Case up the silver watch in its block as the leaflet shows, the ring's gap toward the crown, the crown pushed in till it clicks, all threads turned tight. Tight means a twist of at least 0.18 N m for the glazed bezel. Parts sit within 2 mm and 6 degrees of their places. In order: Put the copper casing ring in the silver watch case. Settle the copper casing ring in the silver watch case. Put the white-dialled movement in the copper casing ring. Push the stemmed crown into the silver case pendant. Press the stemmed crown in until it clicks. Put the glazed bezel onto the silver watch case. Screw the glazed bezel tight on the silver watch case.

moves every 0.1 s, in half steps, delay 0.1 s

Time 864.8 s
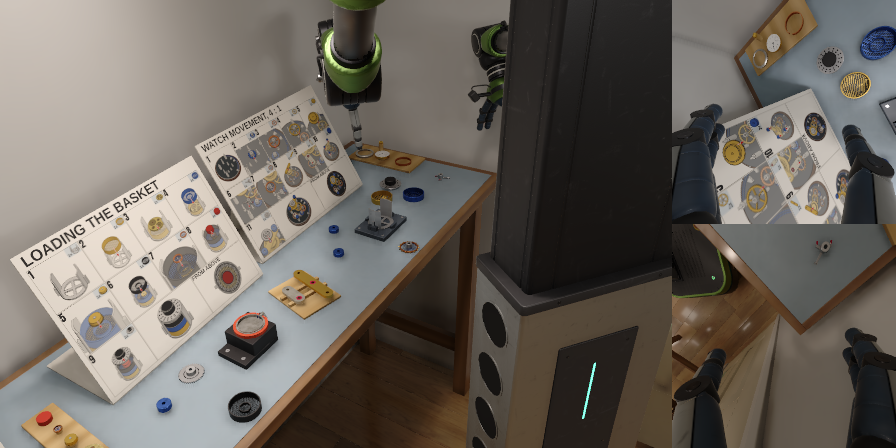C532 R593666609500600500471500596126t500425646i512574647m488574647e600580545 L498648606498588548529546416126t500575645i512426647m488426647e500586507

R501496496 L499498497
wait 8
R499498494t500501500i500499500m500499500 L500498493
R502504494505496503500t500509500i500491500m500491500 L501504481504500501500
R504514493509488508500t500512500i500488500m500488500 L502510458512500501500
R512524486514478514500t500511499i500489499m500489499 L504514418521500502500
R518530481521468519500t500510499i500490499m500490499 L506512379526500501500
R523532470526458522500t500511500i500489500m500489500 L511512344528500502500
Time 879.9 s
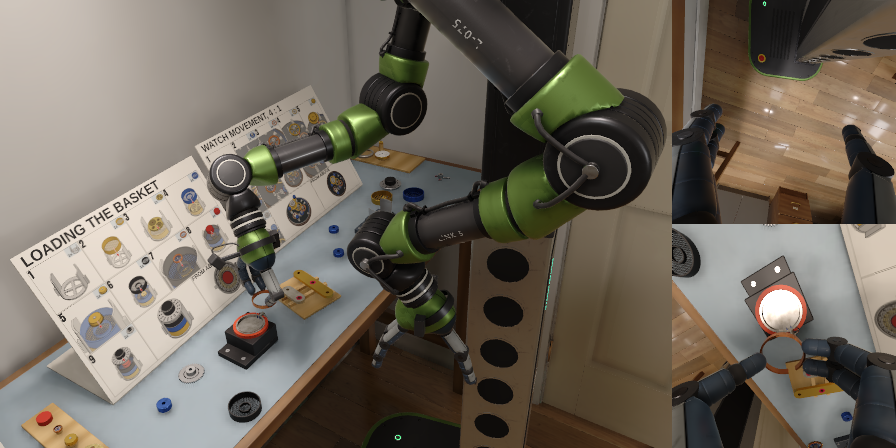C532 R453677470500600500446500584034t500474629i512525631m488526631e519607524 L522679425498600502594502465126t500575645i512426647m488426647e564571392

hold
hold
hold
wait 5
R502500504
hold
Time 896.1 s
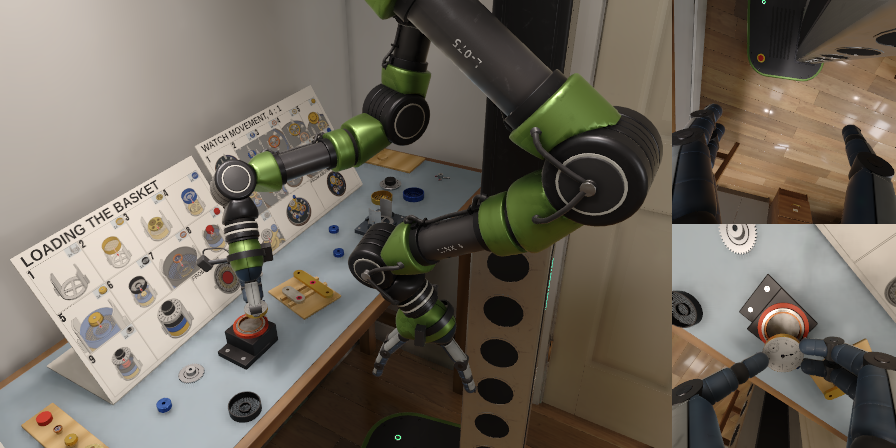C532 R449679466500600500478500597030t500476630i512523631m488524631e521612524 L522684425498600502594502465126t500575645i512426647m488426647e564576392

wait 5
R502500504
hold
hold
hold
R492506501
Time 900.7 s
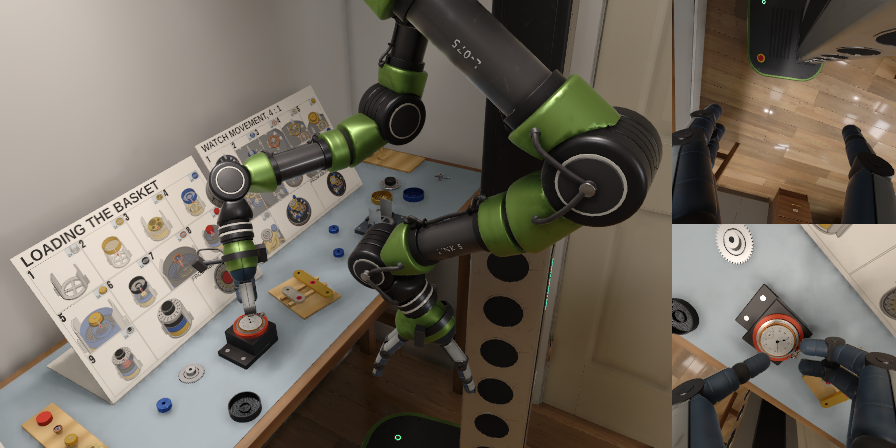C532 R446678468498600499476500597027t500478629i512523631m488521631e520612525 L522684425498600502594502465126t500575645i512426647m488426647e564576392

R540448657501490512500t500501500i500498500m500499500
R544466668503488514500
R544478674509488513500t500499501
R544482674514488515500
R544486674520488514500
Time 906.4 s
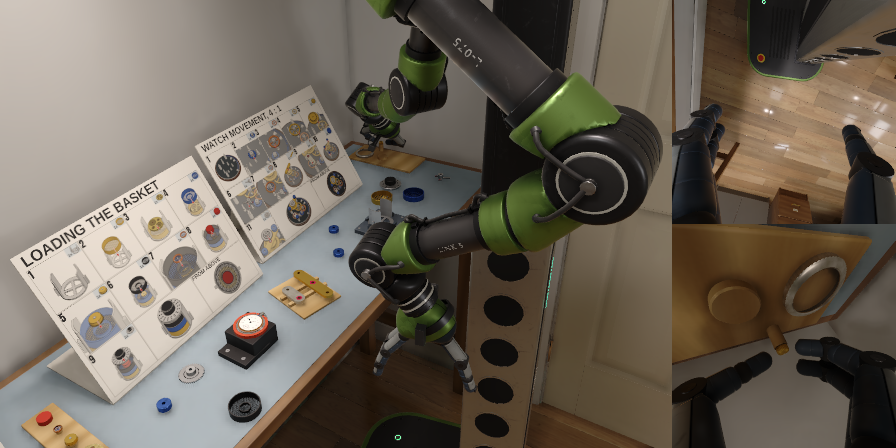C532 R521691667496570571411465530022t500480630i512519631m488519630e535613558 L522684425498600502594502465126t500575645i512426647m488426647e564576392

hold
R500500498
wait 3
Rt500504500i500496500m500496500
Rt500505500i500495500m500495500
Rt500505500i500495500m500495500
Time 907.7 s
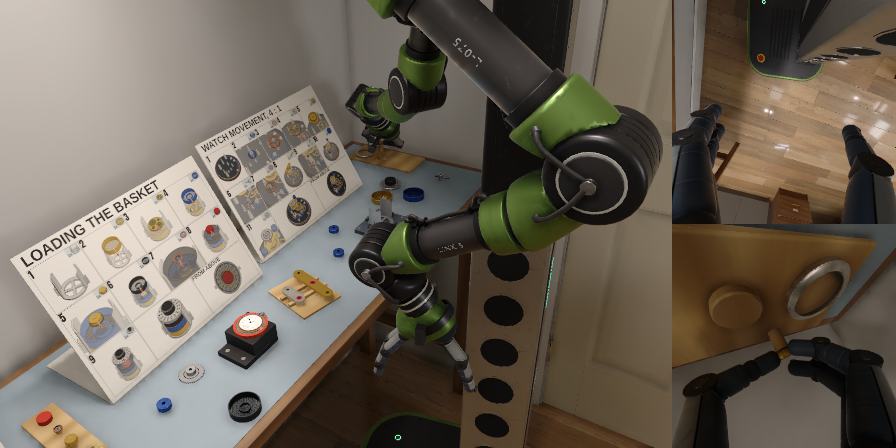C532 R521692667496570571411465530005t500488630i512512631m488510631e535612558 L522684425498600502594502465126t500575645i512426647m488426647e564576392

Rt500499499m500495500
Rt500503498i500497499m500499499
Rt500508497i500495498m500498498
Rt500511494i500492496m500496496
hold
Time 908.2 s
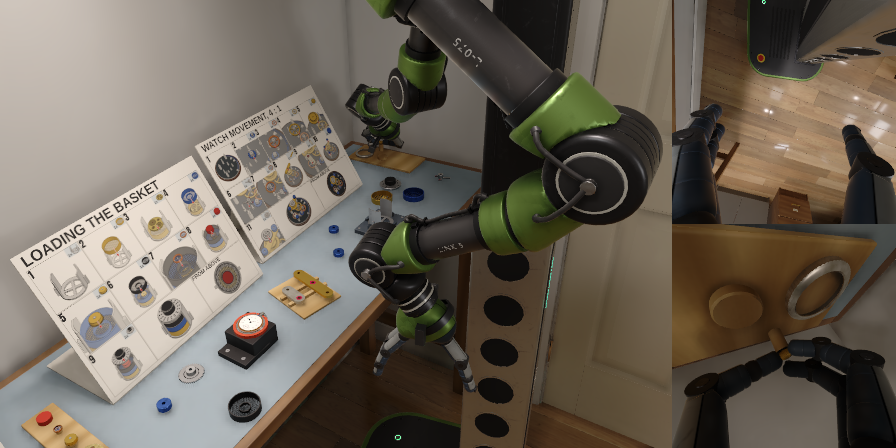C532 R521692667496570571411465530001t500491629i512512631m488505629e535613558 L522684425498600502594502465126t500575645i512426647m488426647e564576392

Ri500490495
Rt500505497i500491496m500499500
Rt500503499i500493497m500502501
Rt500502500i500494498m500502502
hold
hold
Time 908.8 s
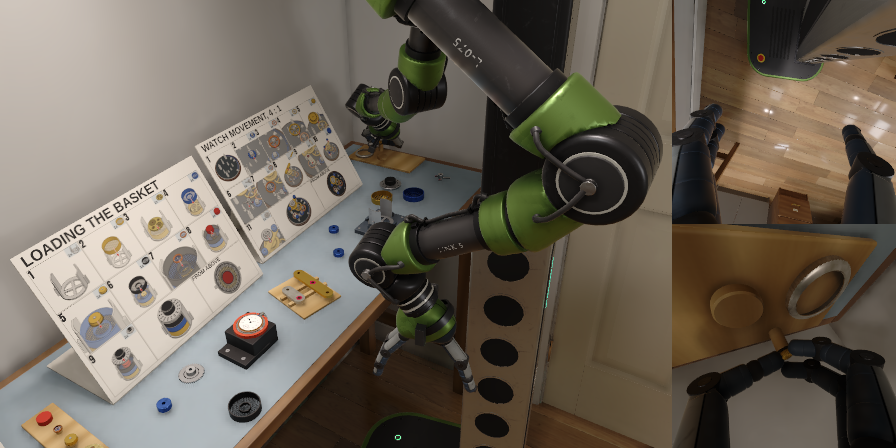C532 R521692667496570571411465530000t500491629i512513631m488504629e535613558 L522684425498600502594502465126t500575645i512426647m488426647e564576392

R500492500t500503498
R500484500
R500472500
R500462500
R500454498
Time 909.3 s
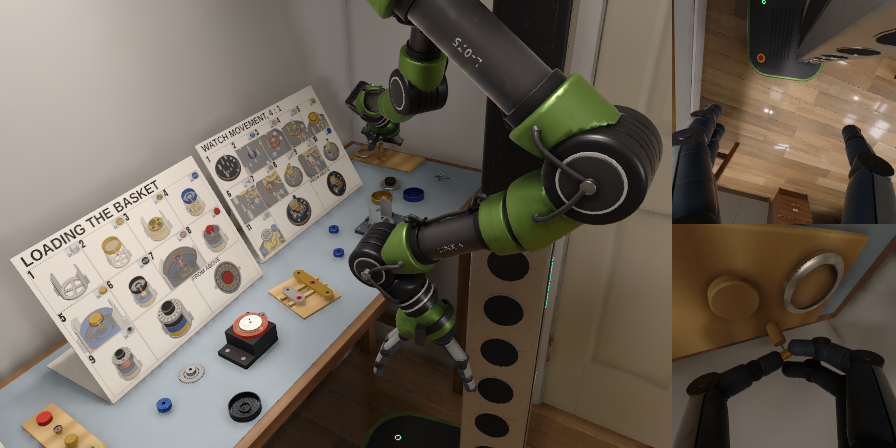C532 R521690667496570571411465530000t500491629i512512631m488504629e535613557 L522684425498600502594502465126t500575645i512426647m488426647e564576392

R499444494
R493424473
R484406443498502502500
R474414400496504504500i500493496
R464436365495506507500t500504497m500499499
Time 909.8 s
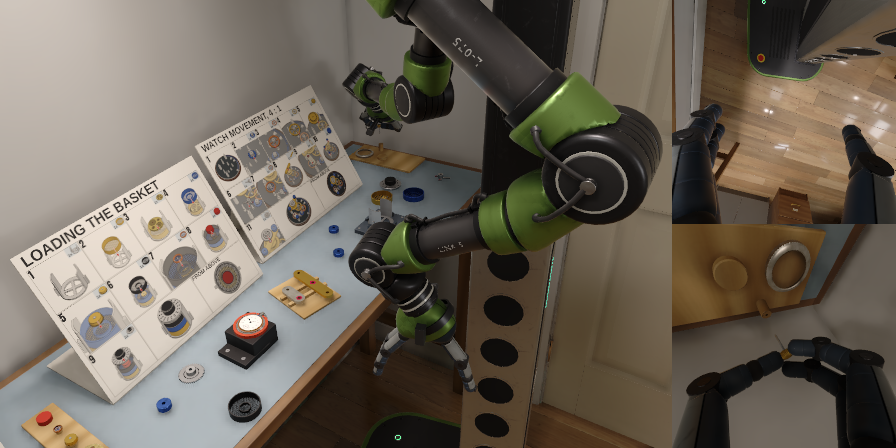C532 R520678664496571571411465530000t500491629i512512631m488504629e537614551 L522684425498600502594502465126t500575645i512426647m488426647e564576392

R457464340493506507500t500505497i500492496
R454482330491506509500t500506497i500492496m500498499
R450492328489506511500t500507496i500491495m500498498
R446498331485508514500t500507496i500490495
R440500333482508518500m500498499
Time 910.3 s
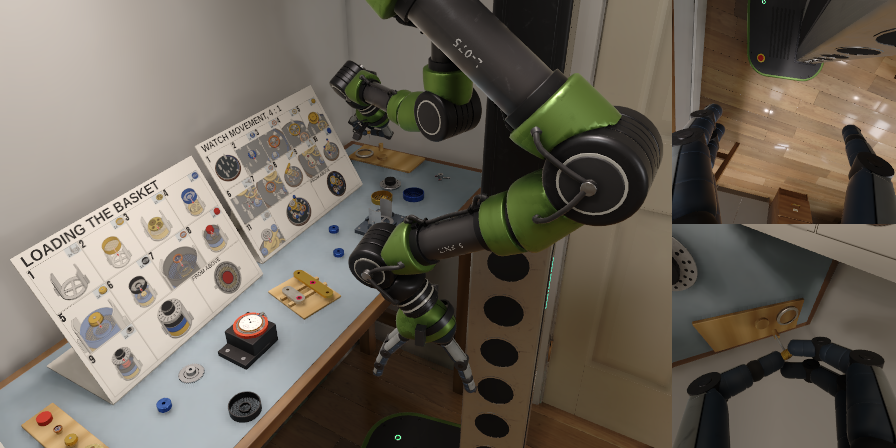C532 R511669630495574567415461536000t500492629i512512631m488503628e546615531 L522684425498600502594502465126t500575645i512426647m488426647e564576392

R435500336476506521500t500507496
R427500339472504525500i500489494
R421500341467504528500
R413500344461504530500
R408500349455502531500
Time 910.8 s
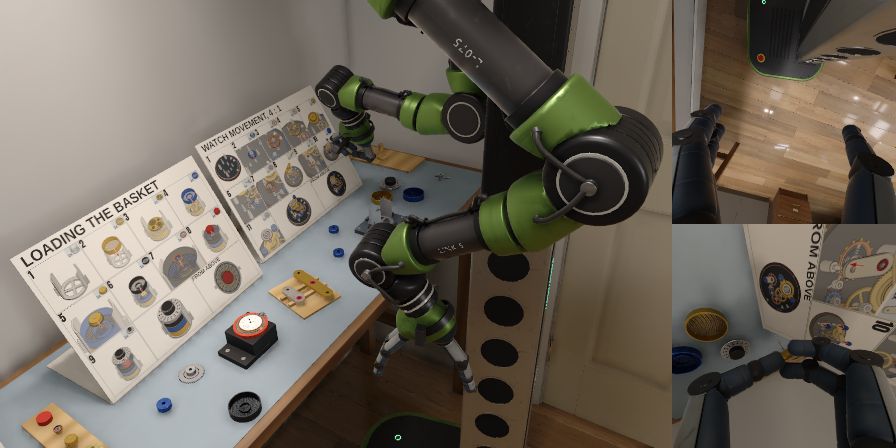C532 R496669598485583554424456547000t500492629i512512631m488502628e559613523 L522684425498600502594502465126t500575645i512426647m488426647e564576392

R404500351447500532500
R404500353443498532500
R408500351439498531500
R412500348435498529500
R421500343430498525500
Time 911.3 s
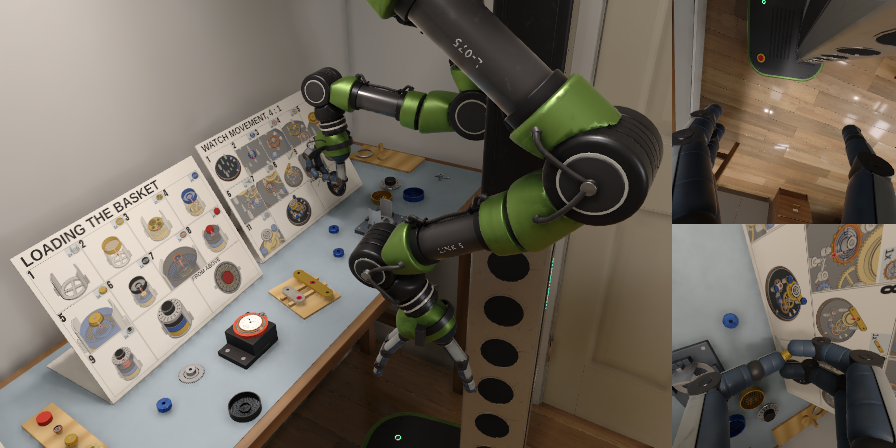C532 R479669570469591527432459561000t500492629i512512631m488502628e561613527 L522684425498600502594502465126t500575645i512426647m488426647e564576392

R431502340430498521500
R441502335429500517500
R450502332431500513500
R460500329433502509500
R470502328436504507500
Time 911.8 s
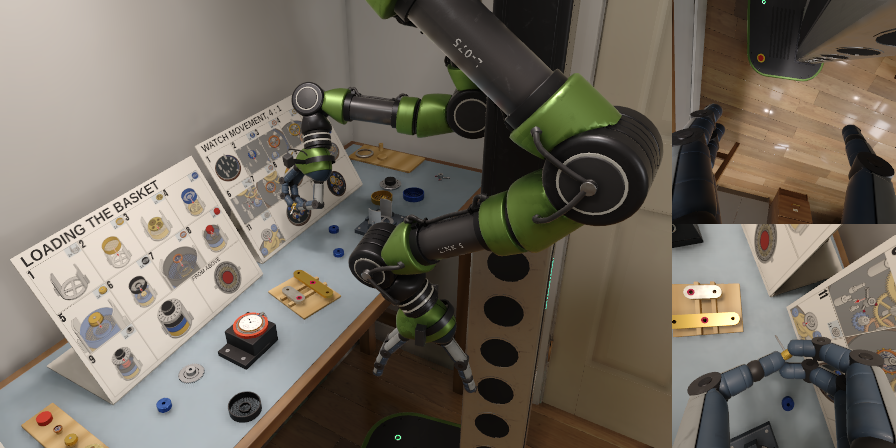C532 R465669534455588482436483575000t500492629i512512631m488502628e560614530 L522684425498600502594502465126t500575645i512426647m488426647e564576392

R476506326442506504500
R478516325448508501500
R480532329456510499500
R481552337462510498500
R486578365470510497500
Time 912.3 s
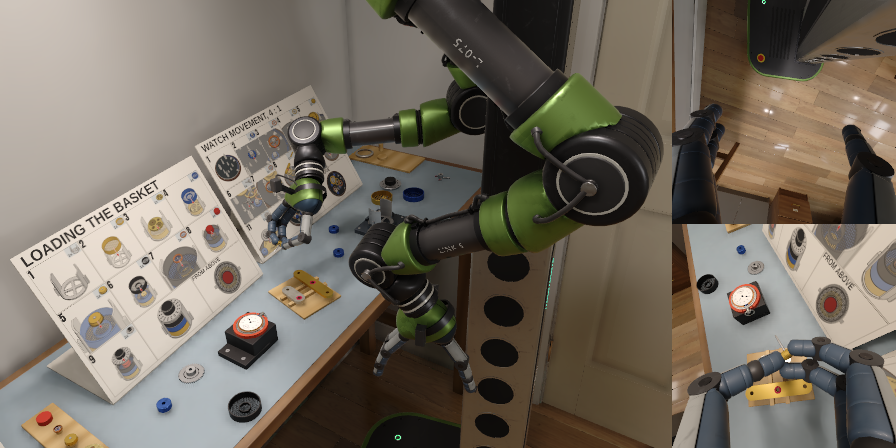C532 R459672499452575455440510580000t500492629i512512631m488502628e560614535 L522684425498600502594502465126t500575645i512426647m488426647e564576392

R489594397478510498500
R493586430486508497500
R496566458492506497500
R498540478
hold
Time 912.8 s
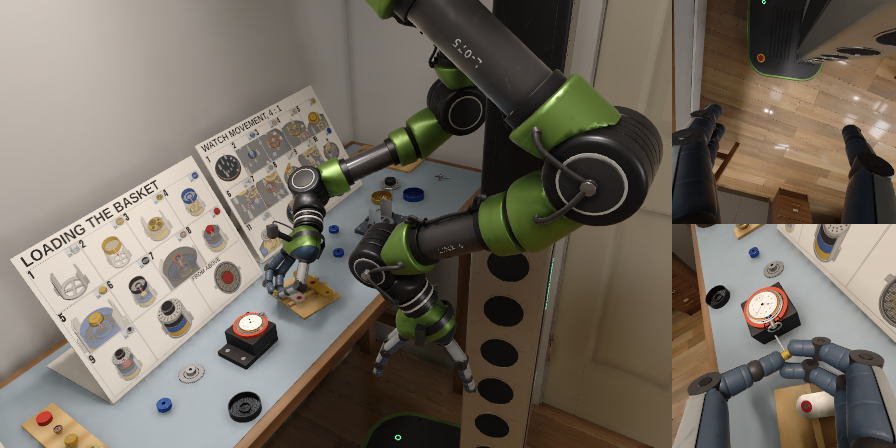C532 R457686481451570449445520581000t500492629i512512631m488502628e552615538 L522684425498600502594502465126t500575645i512426647m488426647e564576392

Rt500503499i500490495m500501501
Rt500501500i500492495m500502501
Ri500492496m500502501
Rt500503499i500493496
Ri500494497
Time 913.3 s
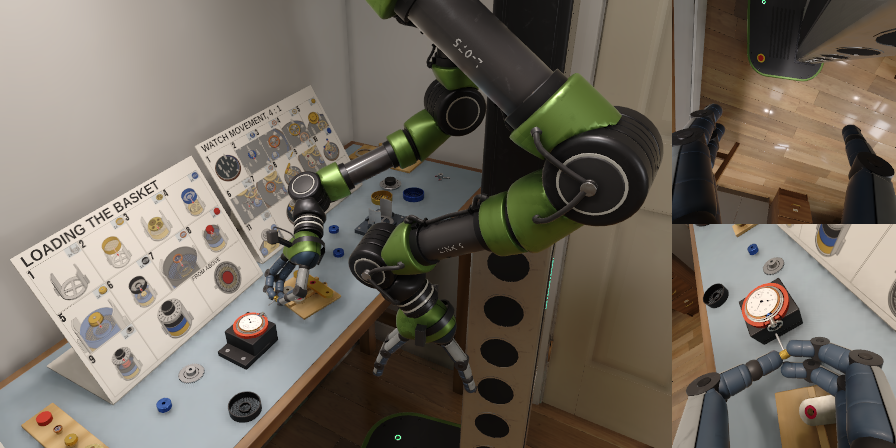C532 R457688480451570448445521581000t500490630i512511630m488504629e551615538 L522684425498600502594502465126t500575645i512426647m488426647e564576392

hold
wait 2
R500502500
R498504498
R496508496498500500500
R495510494
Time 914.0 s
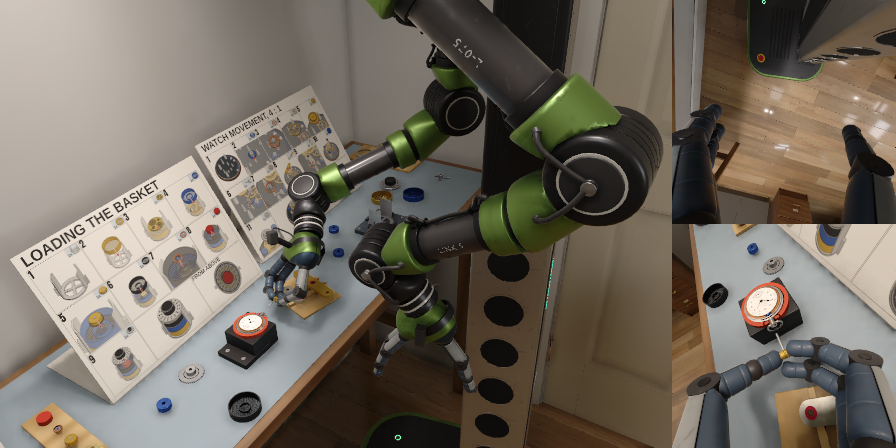C532 R457689480451570448445521581001t500490631i512511630m488504629e551615538 L522684425498600502594502465126t500575645i512426647m488426647e564576392

R493510495
R493506493498500502500
R493504493
R493502493t500505497i500495498
R493500491
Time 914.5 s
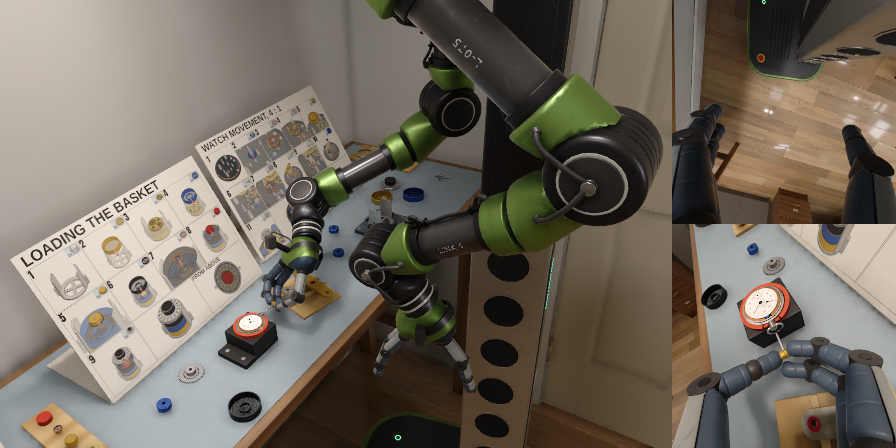C532 R456690478451569447445522581001t500490631i512511630m488504629e548615537 L522684425498600502594502465126t500575645i512426647m488426647e564576392

R491500489
R491500489
R491500489
R493500489
R491500487
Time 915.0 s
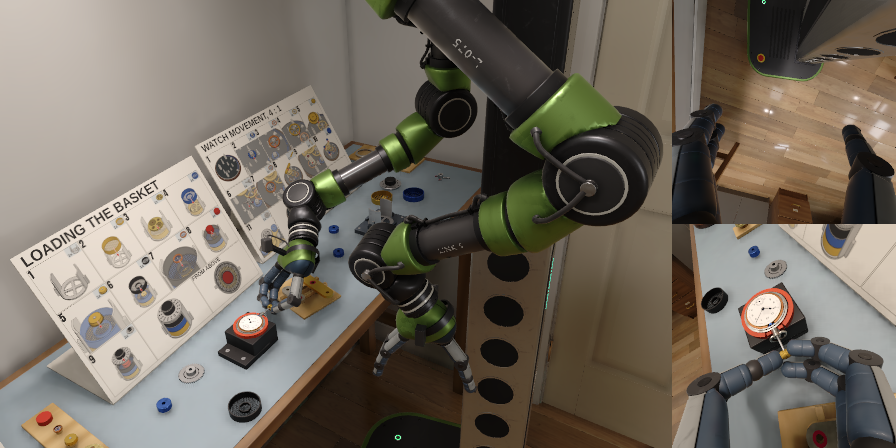C532 R454690476450569447445522581000t500490630i512511630m488504629e546615537 L522684425498600502594502465126t500575645i512426647m488426647e564576392

R491500489
R493500493
R498500496
hold
hold
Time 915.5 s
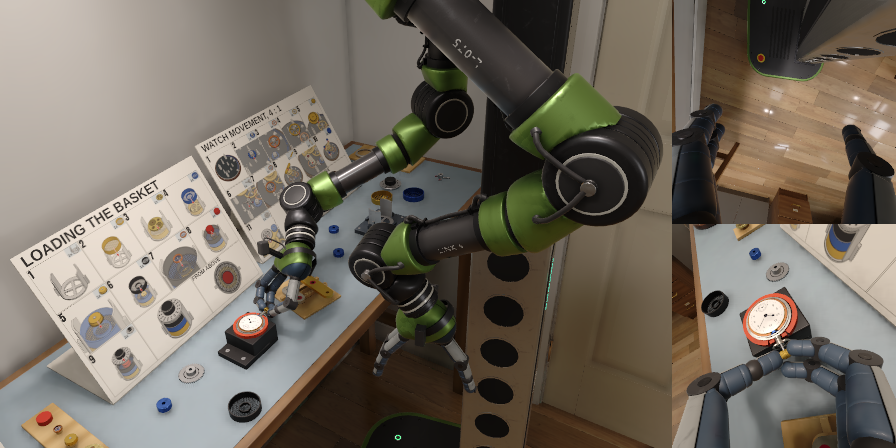C532 R453690474450569447445522581000t500490630i512511630m488504629e544615537 L522684425498600502594502465126t500575645i512426647m488426647e564576392

Rt500503498i500495498
Rt500501499i500498499
Rt500499500i500501500
Rt500498500i500502500m500502500
Rt500497500i500503500m500504500
Rt500496500i500504500m500505500
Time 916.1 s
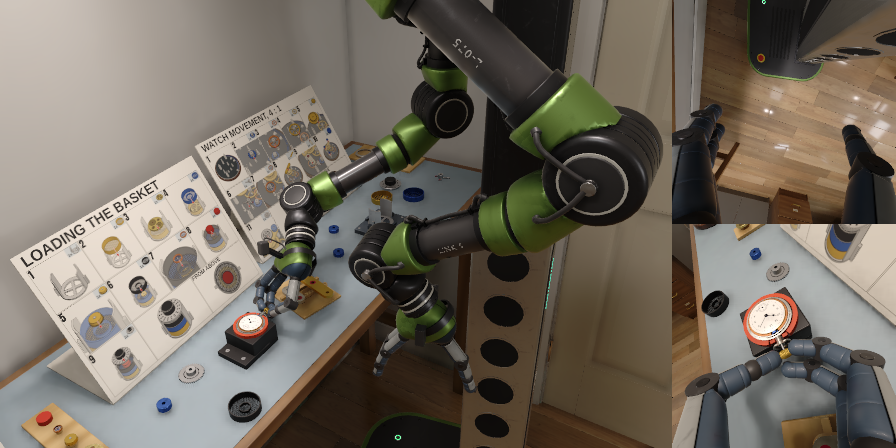C532 R453690474450569447445522581003t500489630i512513631m488504629e544615537 L522684425498600502594502465126t500575645i512426647m488426647e564576392

Rt500493499i500506499m500510501
Rt500495499i500503499
Ri500501500m500507502
Ri500499500
hold
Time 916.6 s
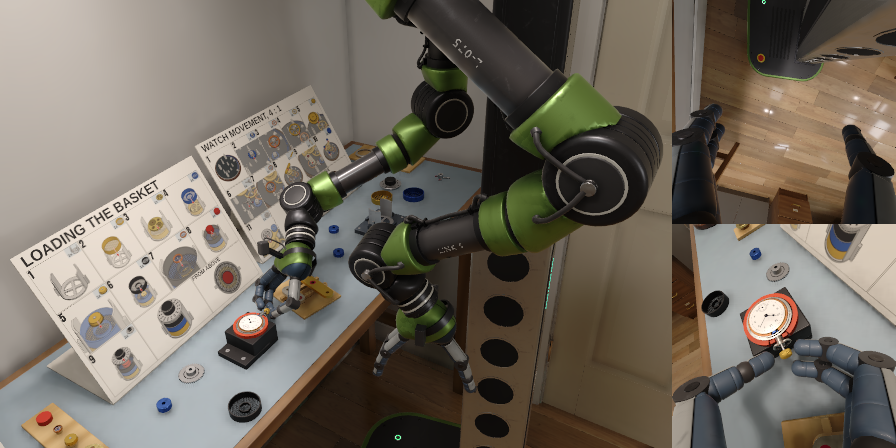C532 R453690474450569447445522581017t500482630i512518630m488515630e544615537 L522684425498600502594502465126t500575645i512426647m488426647e564576392

Ri500499500
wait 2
R502500504
R505500510
R512500515
R516500516
R519500510
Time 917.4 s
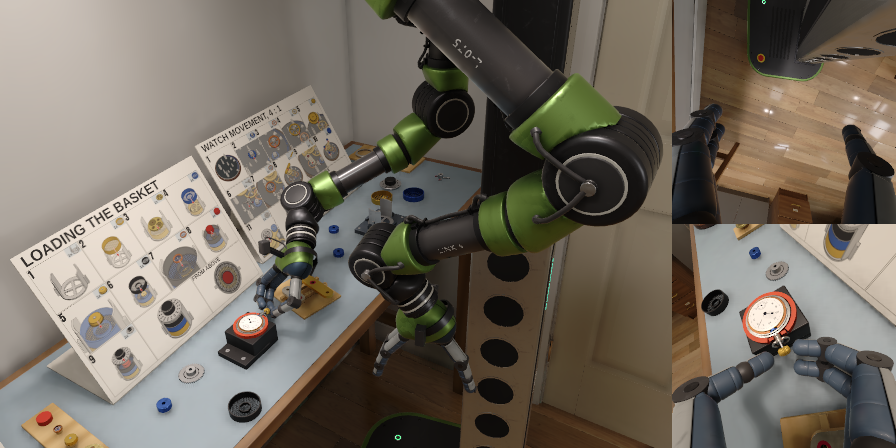C532 R454690475450569447445522581018t500482630i512517630m488517631e545615537 L522684425498600502594502465126t500575645i512426647m488426647e564576392

R522500502
R519502492
R517502486
R507500485
R499500486
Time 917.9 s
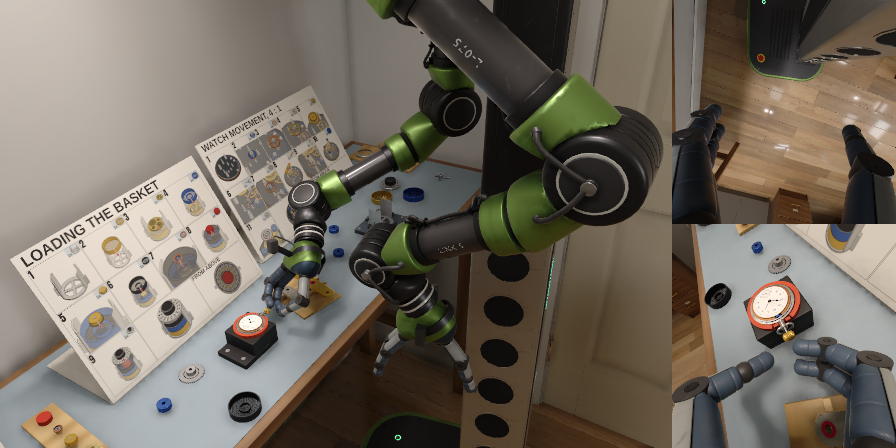C532 R457691475450569447445522581018t500482630i512517630m488517631e549615538 L522684425498600502594502465126t500575645i512426647m488426647e564576392

R495500488
R493500491
R495500490
R495500492
hold
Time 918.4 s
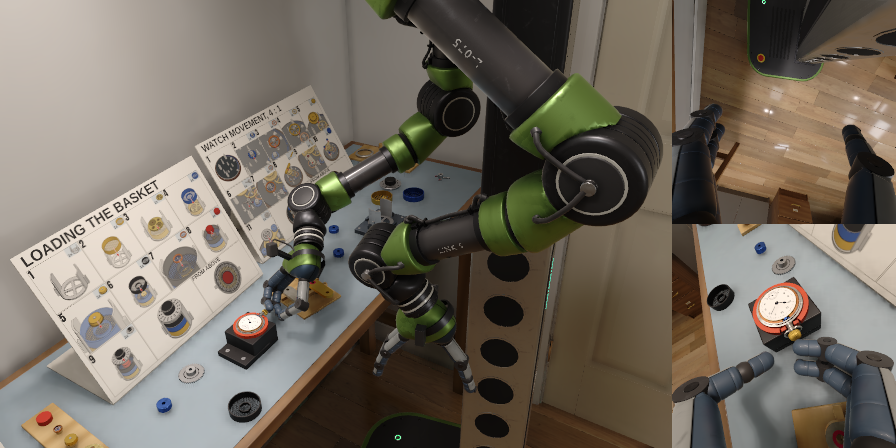C532 R457691473450569448445522581018t500482630i512517630m488517631e548615538 L522684425498600502594502465126t500575645i512426647m488426647e564576392

Ri500500501
hold
hold
R507496511500500500500t500492500i500509502m500509500
R517486526502500502500t500485500i500516501m500515500
R522448540511490513500t500487500i500516500
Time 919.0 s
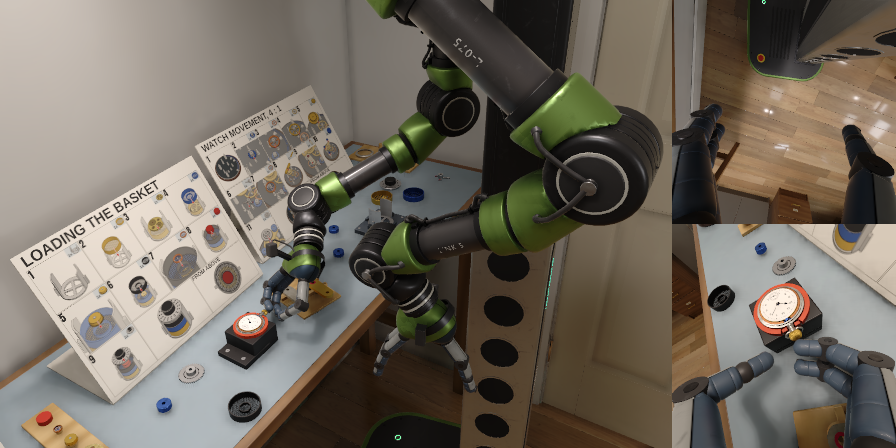C532 R457691473450569447445522581022t500480630i512519631m488518631e548615538 L522684425498600502594502465126t500575645i512426647m488426647e564576392

R522406552521480526500i500508500
R519390583528476533500i500502500
R516396617534476535500
R515416647538476532500
R515430661541476530500
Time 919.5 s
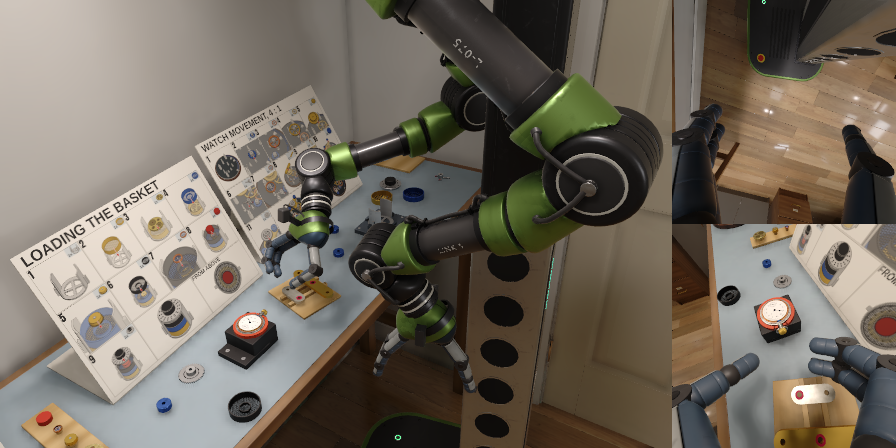C532 R461675485445567450434502575048t500467630i512533631m488531631e561614539 L522684425498600502594502465126t500575645i512426647m488426647e564576392

R514442669547474527500
R514448671551472527500
R516452673555468524500
R520454675559466524500
R526458676562462520500
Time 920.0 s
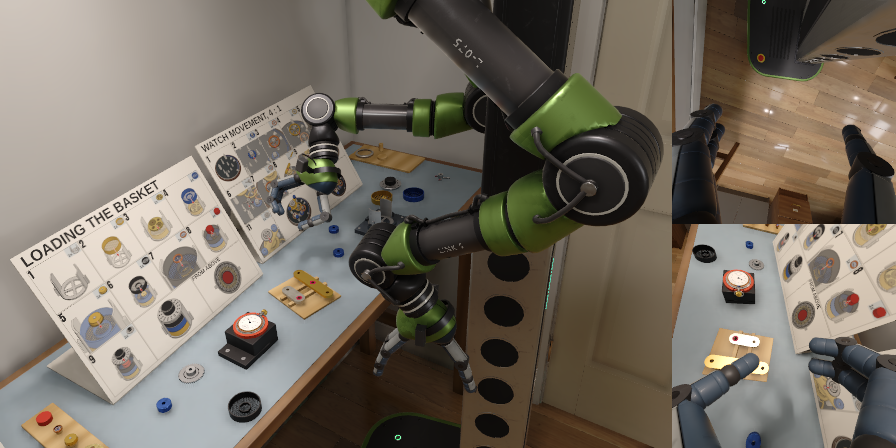C532 R463662518439569460425466557048t500467630i512532631m488531631e567612530 L522684425498600502594502465126t500575645i512426647m488426647e564576392

R532462676566458517500
R542468673568454513500
R552474672569450507500
R562480668568448501500
R572486665568444497500
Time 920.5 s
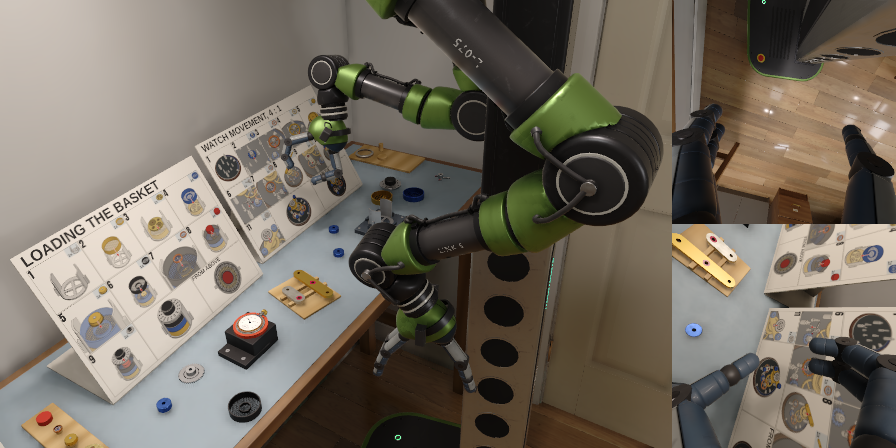C532 R469656550439574472421441518048t500467630i512532631m488531631e562613524 L522684425498600502594502465126t500575645i512426647m488426647e564576392

R579492663565440491500
R583496662565436487500
R585500660563432483500
R585504660558430480500
R581510662554428474500
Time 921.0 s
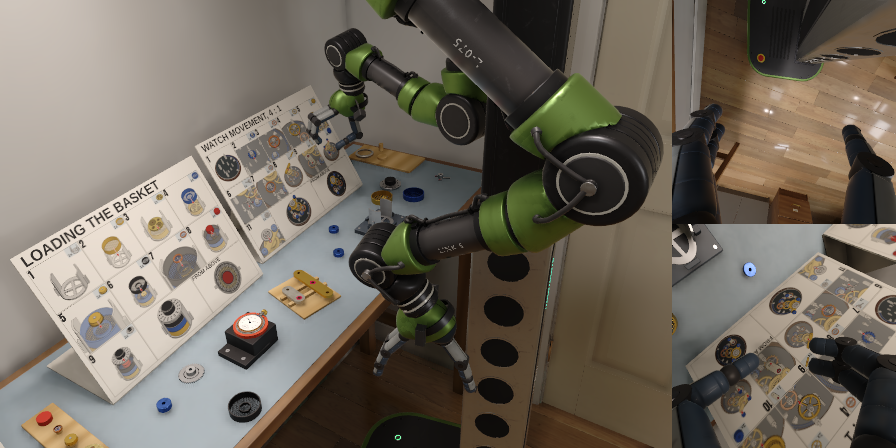C532 R485653586450585486427450454048t500467630i512532631m488531631e555613522 L522684425498600502594502465126t500575645i512426647m488426647e564576392

R578516665549428473500
R568528668545428469500
R560538669539430468500
R548552670533432468500
R540562669529436469500
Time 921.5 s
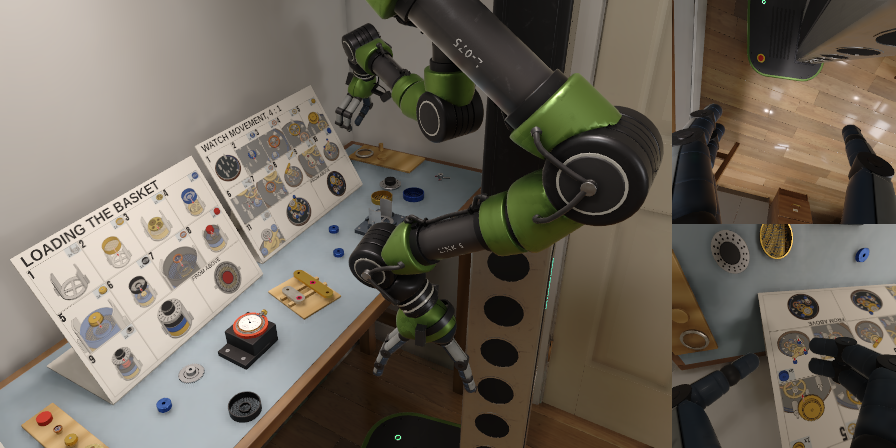C532 R498656615468594494451478415048t500467630i512532631m488531631e546615530 L522684425498600502594502465126t500575645i512426647m488426647e564576392

R531574666523440469500
R525584658517444470500
R518594635511450473500
R513596607507456475500
R510584573504468481500
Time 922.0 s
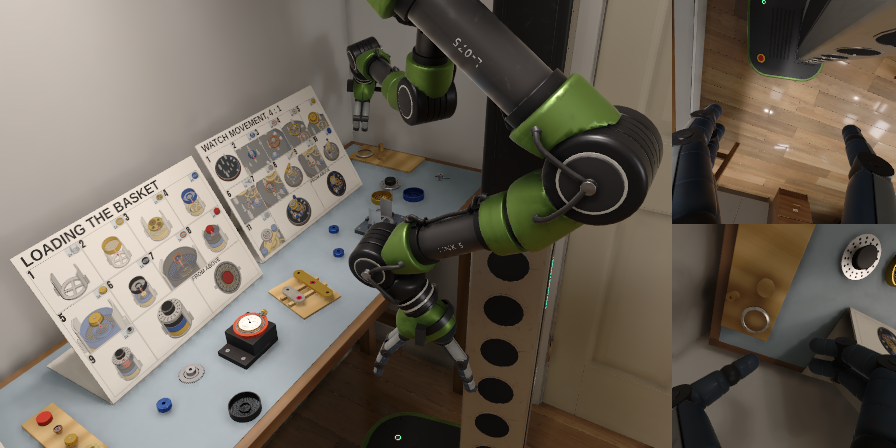C532 R506672650491600499493499400048t500467630i512532631m488531631e538614551 L522684425498600502594502465126t500575645i512426647m488426647e564576392

R505564544503478488500
R502538522501486494500
hold
R500506502
hold
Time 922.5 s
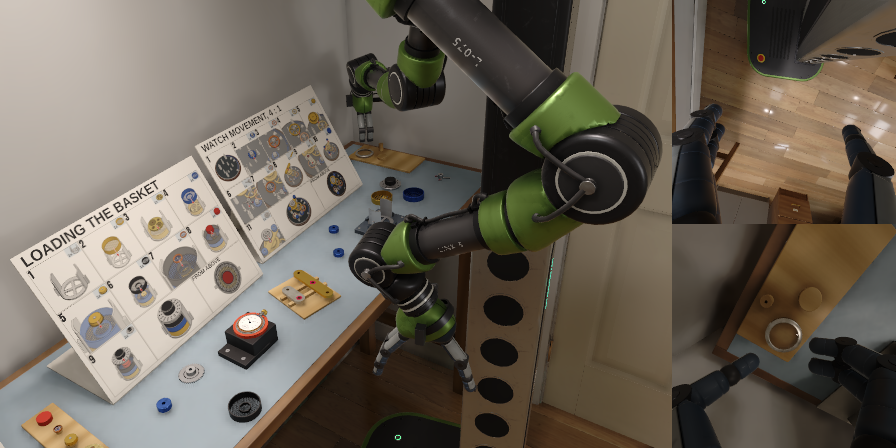C532 R508684660500600500509500400048t500467630i512532631m488531631e535612562 L522684425498600502594502465126t500575645i512426647m488426647e564576392

hold
hold
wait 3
R500508498
R498518500
R498532500
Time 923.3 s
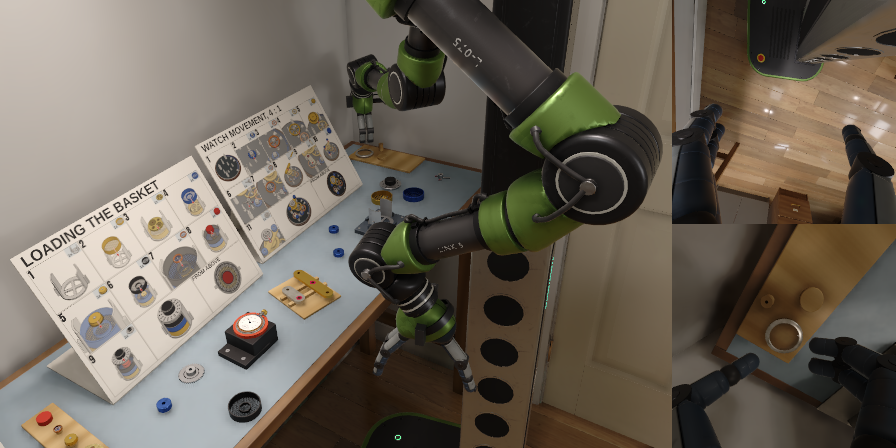C532 R508685660500600500509500400048t500467630i512532631m488531631e535612562 L522684425498600502594502465126t500575645i512426647m488426647e564576392

R498542500
R498542500
R500536500
R500530500
R500528498
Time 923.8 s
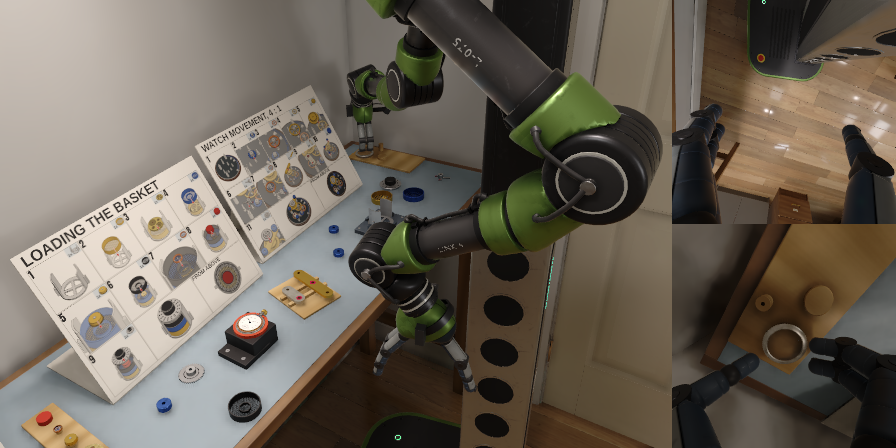C532 R508692660500600500509500400048t500467630i512532631m488531631e534611564 L522684425498600502594502465126t500575645i512426647m488426647e564576392

R500524498
R500518498
hold
hold
hold
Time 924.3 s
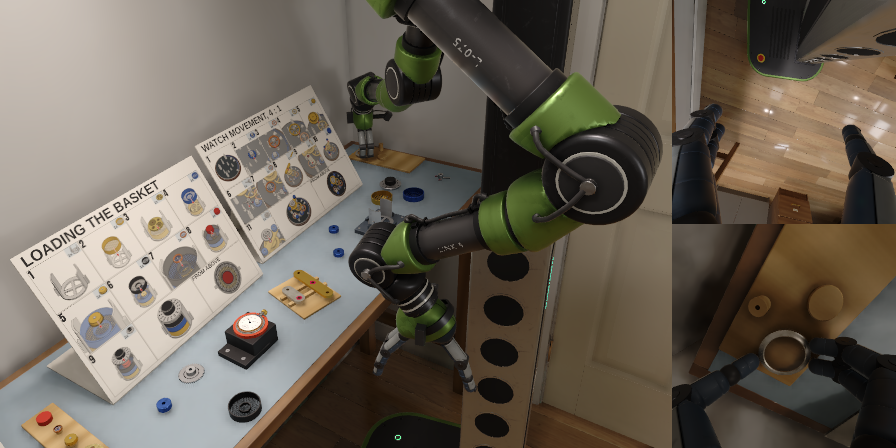C532 R508697660500600500509500400048t500467630i512532631m488531631e533610566 L522684425498600502594502465126t500575645i512426647m488426647e564576392

hold
Rt500508500i500492500m500491500
Rt500512500i500488500m500488500
Rt500506500i500488500m500500499
Rt500503498i500498498m500498498
Rt500509494i500493495m500493496
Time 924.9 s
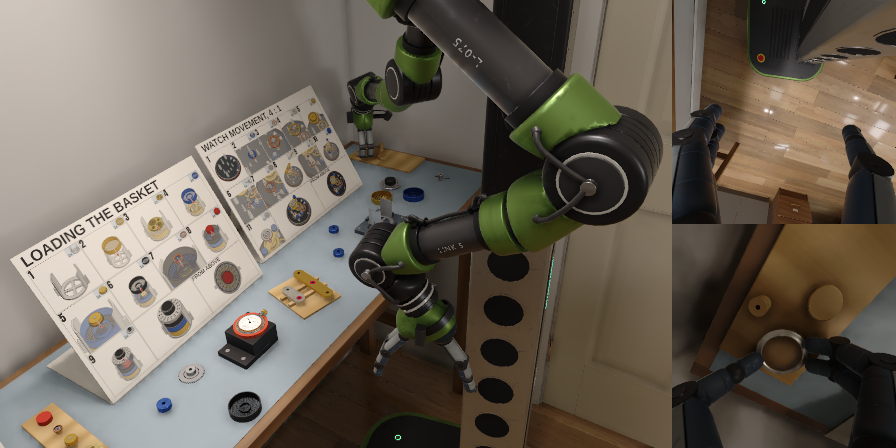C532 R508697660500600501509501400040t500471631i512528633m488528631e533610566 L522684425498600502594502465126t500575645i512426647m488426647e564576392

Rt500515491i500489494m500489496
Rt500516491i500488494m500488496
Rt500517492i500487494
Rm500487496
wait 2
R500482498
R500456496
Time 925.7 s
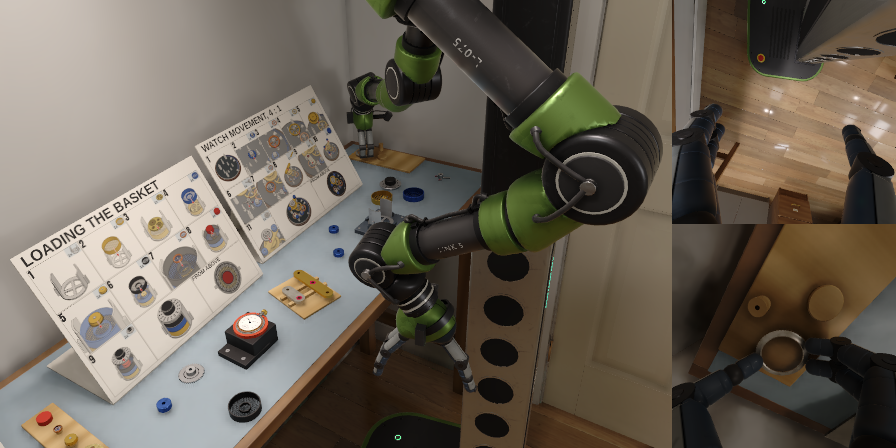C532 R508697660500600500509500400041t500471629i512528631m488528630e533610566 L522684425498600502594502465126t500575645i512426647m488426647e564576392

R501416486498498500500
R502384466496496498500
R506382421494492499500
R509400376490490497500
R514430342485488495500
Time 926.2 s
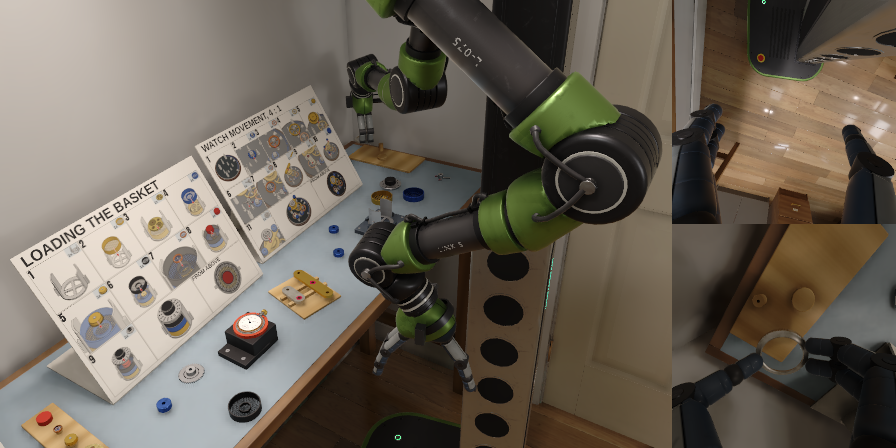C532 R508682656500600499511499401041t500471629i512529631m488528631e536613557 L522684425498600502594502465126t500575645i512426647m488426647e564576392

R512456324483484494500
R505474316481482494500
R493484314479478492500
R477490315479474490500
R461494317479470488500
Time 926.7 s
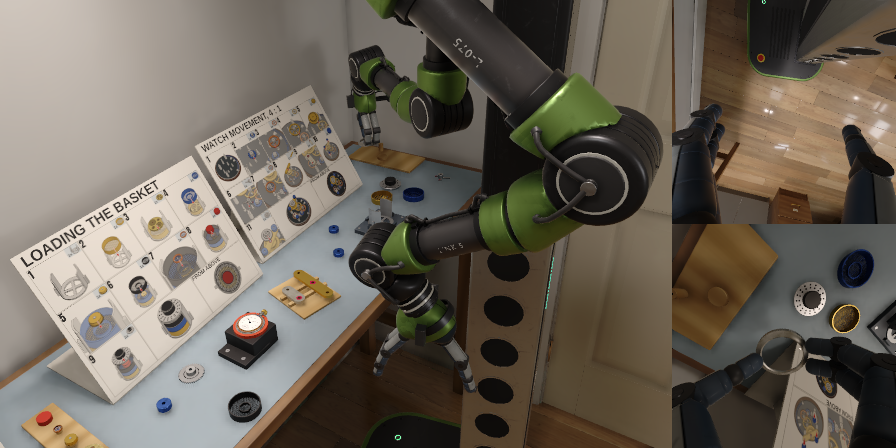C532 R509672622505599489521489403041t500471629i512529631m488528631e545615532 L522684425498600502594502465126t500575645i512426647m488426647e564576392

R443496323482466486500
R428498327484464486500
R414500332490460485500
R407502337495456486500
R403502337499450490500
